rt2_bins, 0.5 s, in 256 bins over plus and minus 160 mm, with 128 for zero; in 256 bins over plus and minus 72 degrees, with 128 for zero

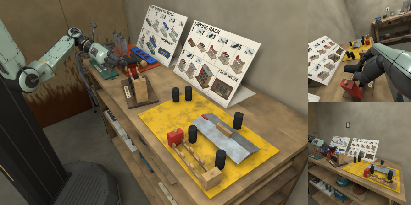R 362 368 163, 68 41 -61, 54 -84 3, 13, tips 19 34 148, 20 79 150, 8 53 76, -14 51 68. Base. Camera 807 -545 656, -25 75 -61, 96 25 -9

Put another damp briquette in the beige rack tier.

0 126 131 112 135 127 123 255 128 128 128 128 128 128 128 128 128 128 128 128 128 128 128
